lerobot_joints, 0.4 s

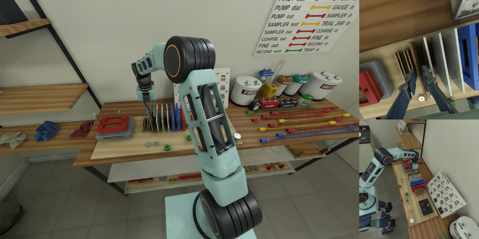R joints -13 40 16 79 -11 62 31, 562 224 119, 0 0 -100, -2 -100 0, 17. Torso joints 352. Base. Camera 0 124 639, 68 -9 -73, -14 -99 0
{"j1.pos": -12.8, "j2.pos": 39.8, "j3.pos": 15.7, "j4.pos": 79.4, "j5.pos": -11.2, "j6.pos": 62.2, "j7.pos": 31.4, "grip.pos": 12, "t1.pos": 352.1, "forward.pos": 0.0, "left.pos": 0.0, "turn_left.pos": 0.0}

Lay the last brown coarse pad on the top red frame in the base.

{"j1.pos": -12.8, "j2.pos": 40.0, "j3.pos": 15.6, "j4.pos": 79.5, "j5.pos": -11.2, "j6.pos": 61.9, "j7.pos": 31.5, "grip.pos": 0, "t1.pos": 352.1, "forward.pos": 0.0, "left.pos": 0.2, "turn_left.pos": 0.0}
